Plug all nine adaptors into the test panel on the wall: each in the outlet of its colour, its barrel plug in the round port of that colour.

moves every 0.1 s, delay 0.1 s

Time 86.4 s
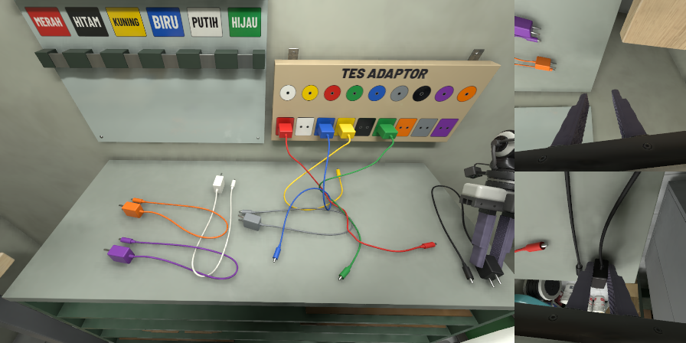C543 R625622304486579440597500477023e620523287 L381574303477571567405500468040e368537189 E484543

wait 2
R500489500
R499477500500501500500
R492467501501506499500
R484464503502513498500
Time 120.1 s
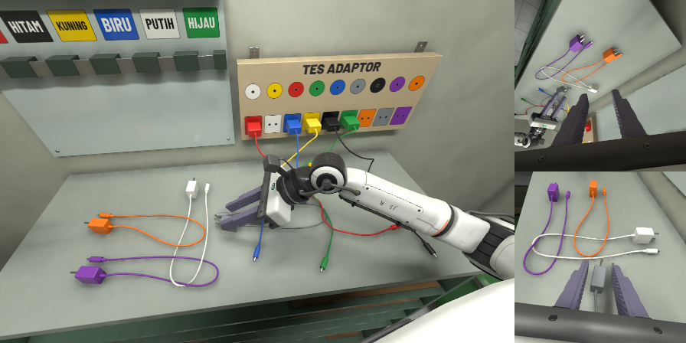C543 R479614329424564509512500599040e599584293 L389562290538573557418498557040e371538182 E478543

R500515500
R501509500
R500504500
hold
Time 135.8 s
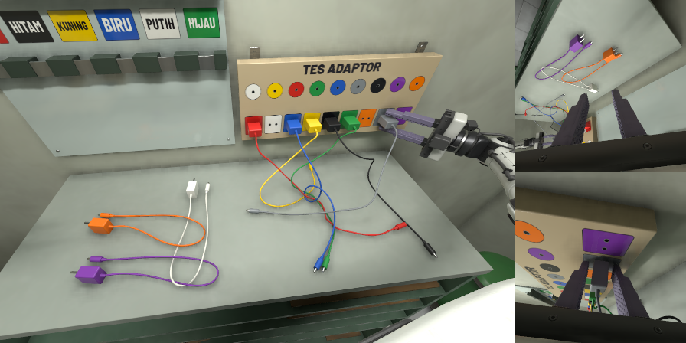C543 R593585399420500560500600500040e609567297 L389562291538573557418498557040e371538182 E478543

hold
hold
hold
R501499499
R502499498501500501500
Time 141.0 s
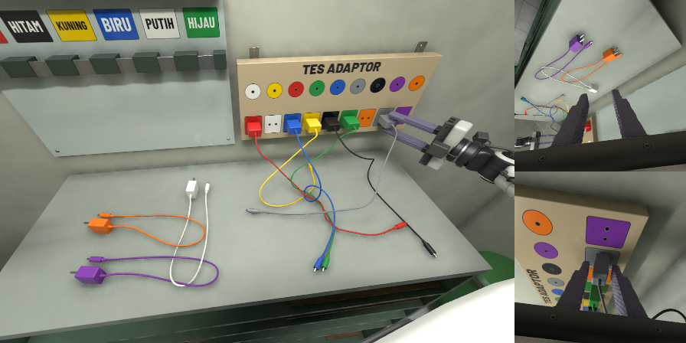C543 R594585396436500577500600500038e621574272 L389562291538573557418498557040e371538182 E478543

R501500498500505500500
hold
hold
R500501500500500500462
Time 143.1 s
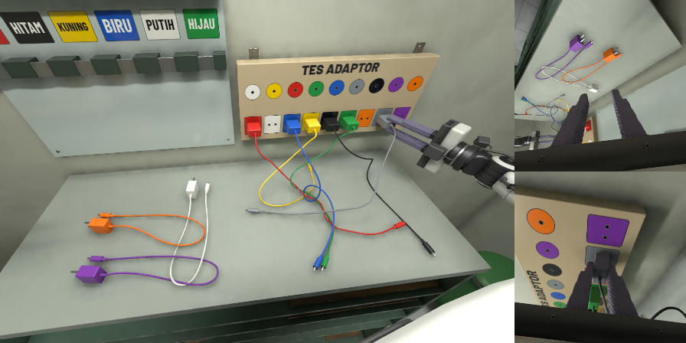C543 R595585396441500581500600500023e622575269 L389561291538573557418498557040e371538183 E478543

R499500518
R499500520
R500504504499500500500 B500500500
hold
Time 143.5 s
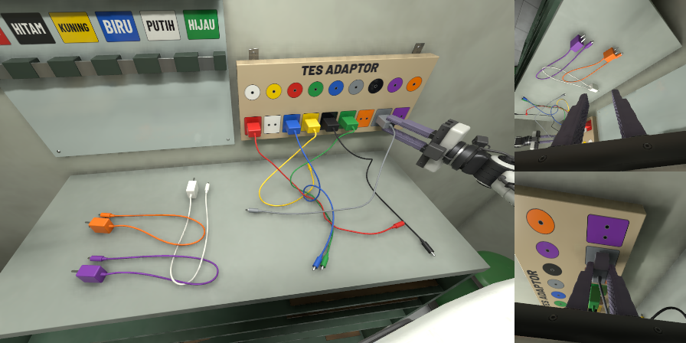C543 R594585397440499580499600500023e622575271 L389561291538573557418498557040e371538183 E478543

hold
hold
hold
hold
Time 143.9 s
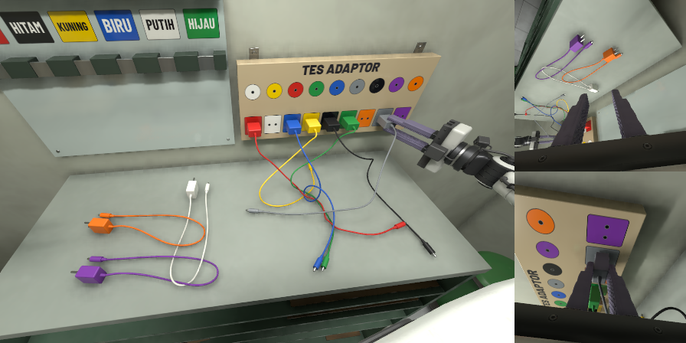C543 R595585396440499580499600501023e622575269 L389562291538573557418498557040e371538182 E478543

R499503505
hold
R500503505
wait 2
R500503506
R499503509
R499503511
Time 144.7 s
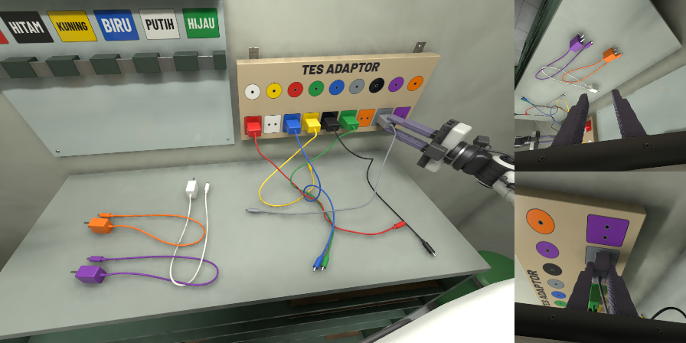C543 R594585396440499580499600501023e622575269 L389561291538573557418498557040e371538182 E478543

R499503513
R499503515
R499503518
R498503520
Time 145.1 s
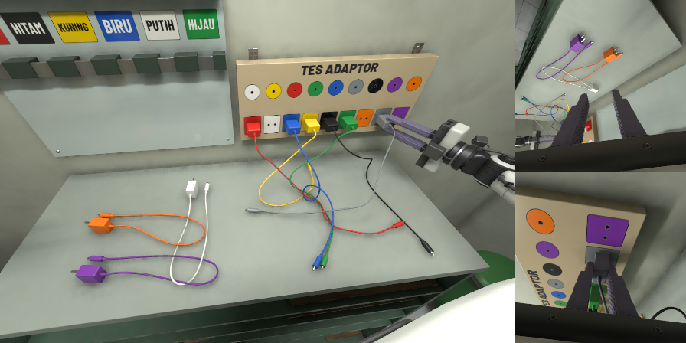C543 R594585397440499580499600501023e621575271 L389561291538573557418498557040e371538183 E478543

R498503523500501500500
R500505505499500500500 B500500500
R500504504499500500500
hold
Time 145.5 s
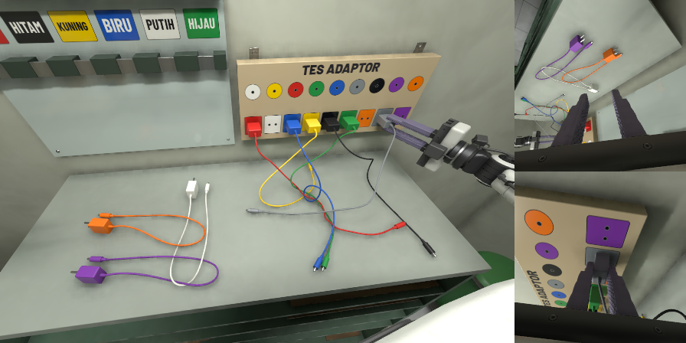C543 R595585396438498579499600501023e622575270 L389562290538573557418498557040e371538181 E478543

R499505505
hold
R499505504499500500517
R500504500
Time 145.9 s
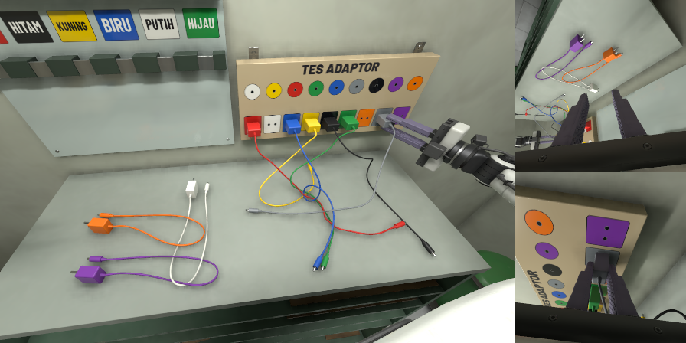C543 R594585397438498579499600501023e621575271 L389562291538573557418498557040e371538182 E478543

R501504496
R501504495
hold
hold
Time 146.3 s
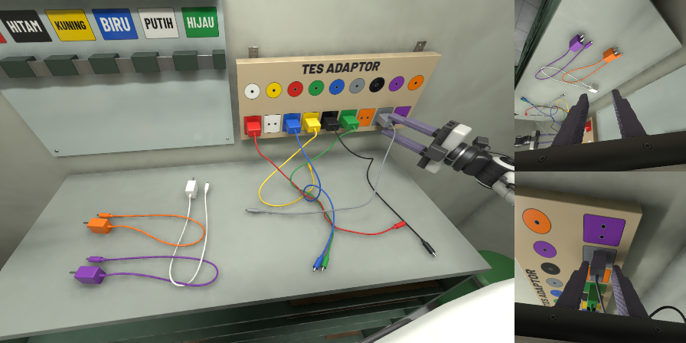C543 R594586395439499579499600501040e622575269 L389562290538573557418498557040e371538182 E478543

hold
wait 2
R499500500
R499501500
R499501500
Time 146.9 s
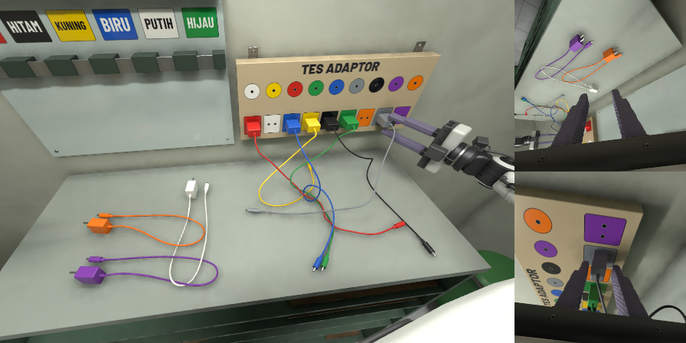C543 R594586395438499579499600500040e622575269 L389562290538573557418498557040e371538182 E478543

hold
hold
R507500490
R515499478
R520494465501498499500
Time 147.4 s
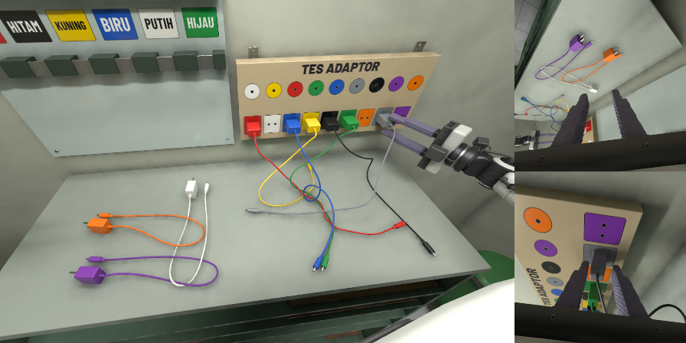C543 R595586393438499579499600500040e622575267 L389562290538573557418498557040e371538182 E478543

R521485456502496497500
R512474454504494496500
R496466457505492495500
R471471467505490495500
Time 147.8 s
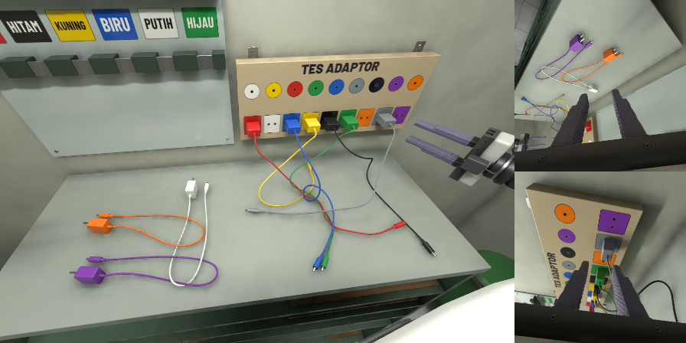C543 R603580376435499576502600503040e627572253 L389562290538573557418498557040e371538182 E478543

R450481477506489494500
R439488486507489494500
R437494490507488494500
R437496491507487493500
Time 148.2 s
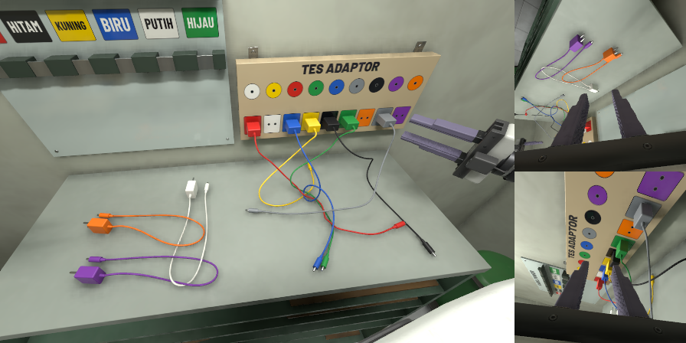C543 R585571365424500565510599513040e628570246 L389562290538573557418498557040e371538182 E478543

R437497491508487493500
R437498491509487493500
R438499491509487492500
R439500490510487492500e501491528
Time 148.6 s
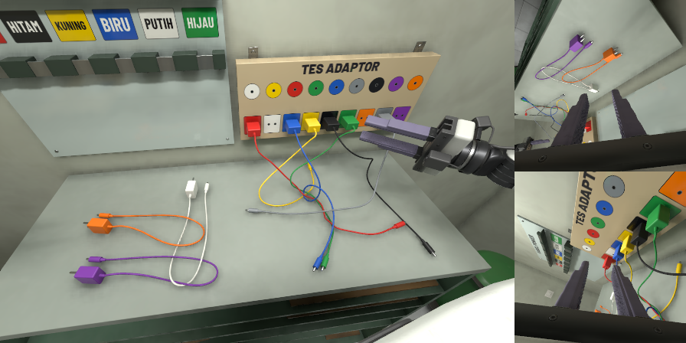C543 R557569361413501550517595527040e627571253 L389562290538573557418498557040e371538182 E478543

R440501489511487492500
R440502489511487492500
R441503489511488491500
R445504489511489491500
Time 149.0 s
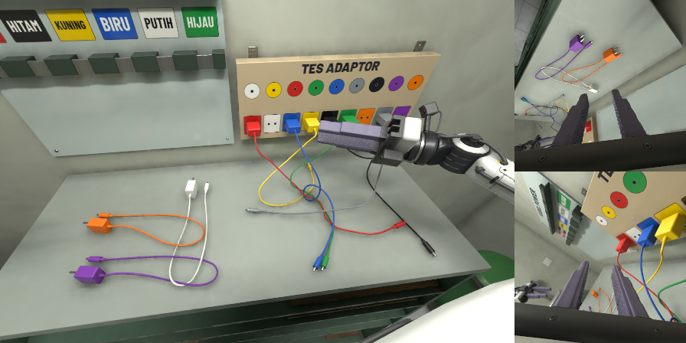C543 R530569356405505532520587546040e627566267 L389561290538573557418498557040e371538182 E478543

R450505489511490492500e488497532
R450507490511490492500e480512531
R446509489512490491500e474517533
R442510488513490491500
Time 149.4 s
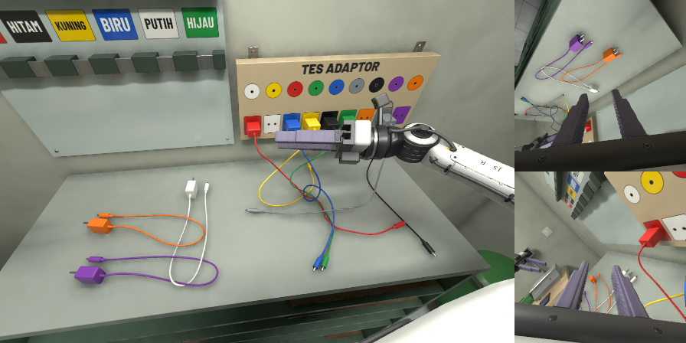C543 R506572350402513518521574563040e621566281 L389561290538573557418498557040e371538182 E478543

R442511487513490490500
R443513487513490490500
R443514488513491490500
R443515488513492489500
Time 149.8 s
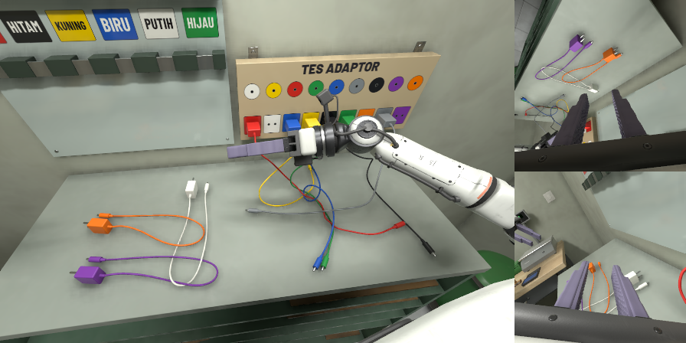C543 R481577344403524506519557580040e606572296 L389562290538573557418498557040e371538182 E478543

R443515488514493489500
R443516488513493489500
R443516489512493489500
R443516490512494489500
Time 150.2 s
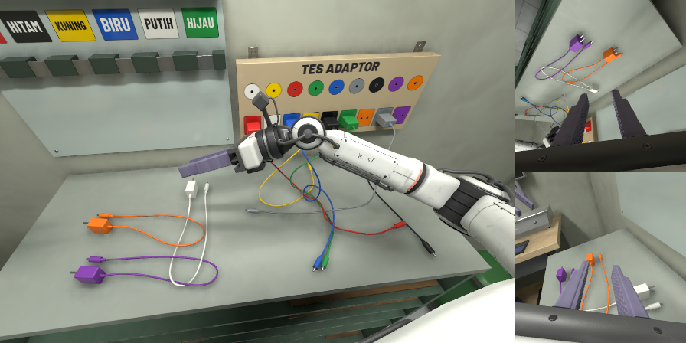C543 R456583338408538501516536592040e586574309 L389562290538573557418498557040e371538182 E478543

R443516490512495489500
R442516490511495490500
R441515491510496490500
R441515491510496491500
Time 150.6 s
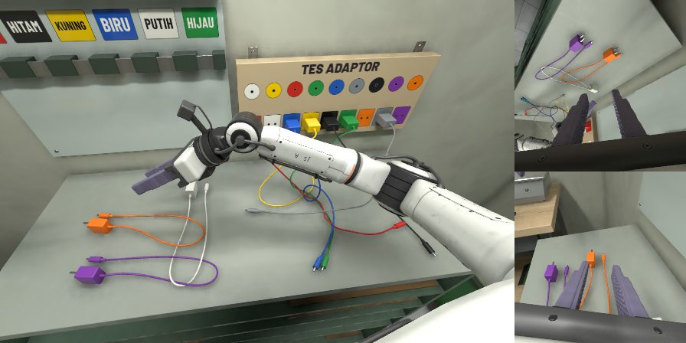C543 R431590333415552500511517598040e560572316 L389562290538573557418498557040e371538182 E478543

R442516491509497492500
R448518492507498493500
R456520494505498494500
R470522497503499497500
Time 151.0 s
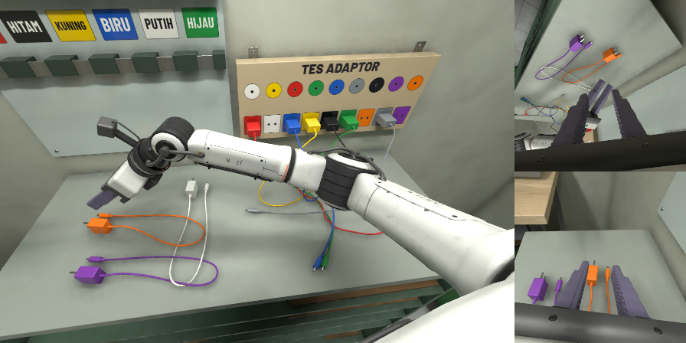C543 R407597329422562503506503600040e533567314 L389562290538573557418498557040e371538182 E478543

R486523498502500499500
R496517500
hold
hold
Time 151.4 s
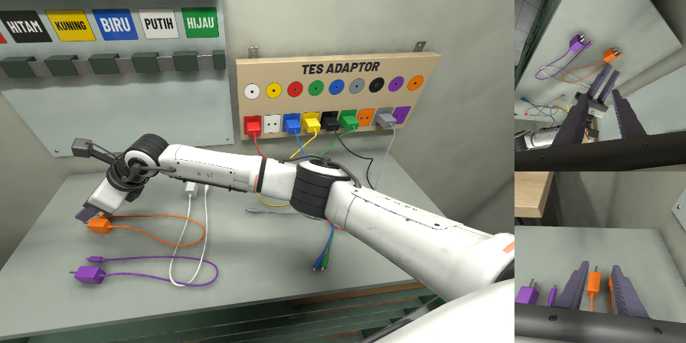C543 R399606327423564504505499600040e524567310 L389562290538573557418498557040e371538182 E478543

R501501500
R503505498
R505510496499501500500
R505517496
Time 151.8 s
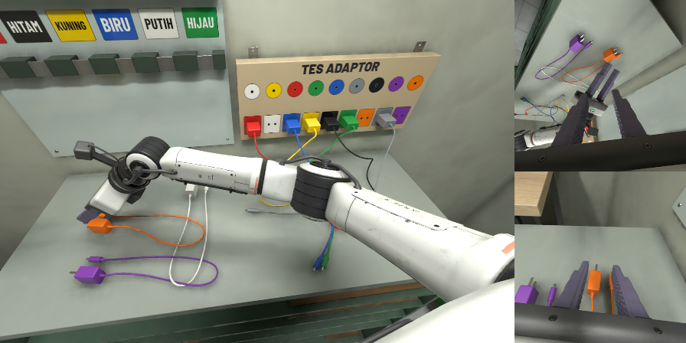C543 R399607327423564504505499600040e525568310 L389562290538573557418498557040e371538182 E478543

R504523496499501500500
R502523498
R501519500
R500513500
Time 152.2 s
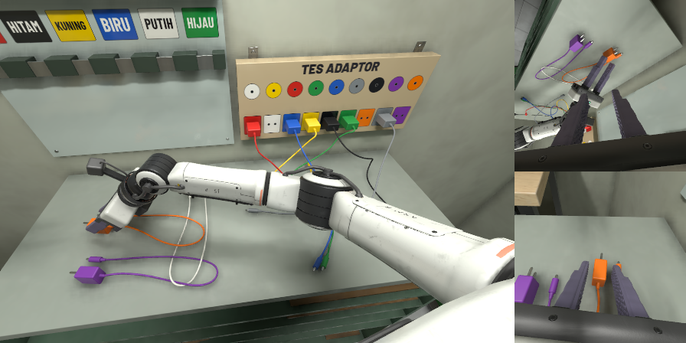C543 R401615326423564505507501600040e527573309 L389562290538573557418498557040e371538182 E478543

R500509499
hold
hold
hold
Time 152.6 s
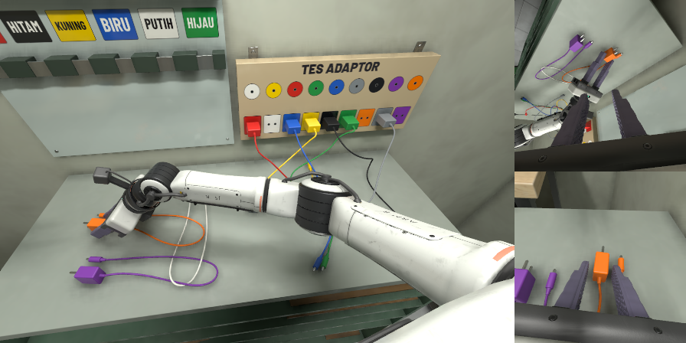C543 R401620326424564505507501600040e526574308 L389562290538573557418498557040e371538182 E478543

hold
hold
hold
R500499500
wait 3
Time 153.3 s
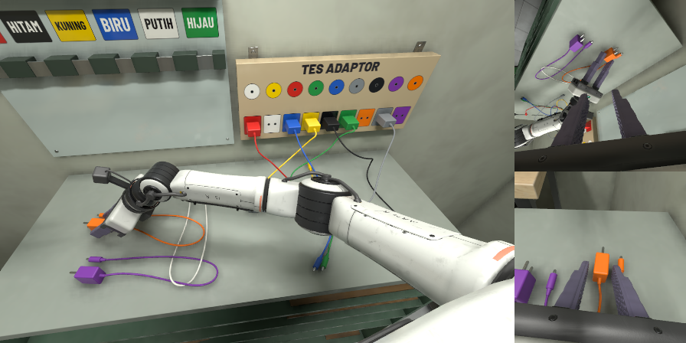C543 R401619326423564505506501600040e526574308 L389562290538573557418498557040e371538182 E478543

R500500501500500500460
hold
hold
hold
hold
